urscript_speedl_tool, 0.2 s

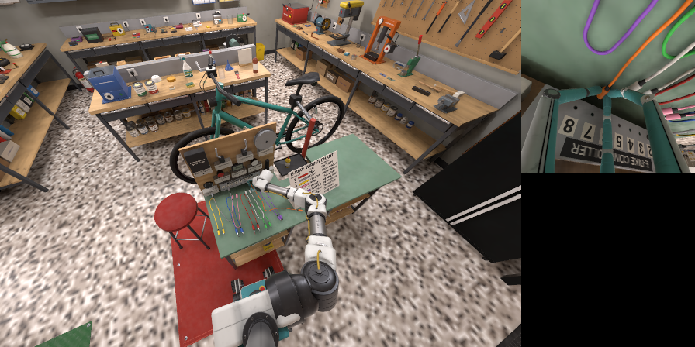R -88 1152 731, -39 86 32, -80 -16 -57, 6, tips 0 -19 198, 3 2 200, -5 1 200. Base. Camera 1166, -1 80 59, 100 1 0

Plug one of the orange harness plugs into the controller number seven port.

speedl(in_tool([0.000, 0.000, 0.000, 0.00, 0.00, 0.00]), a=5)
rq_move(248)
set_thumb([0.000, 0.000, 0.000])
set_index([0.009, 0.006, 0.001])
set_middle([0.000, 0.000, 0.000])
set_base([0.000, 0.000, 0.00])
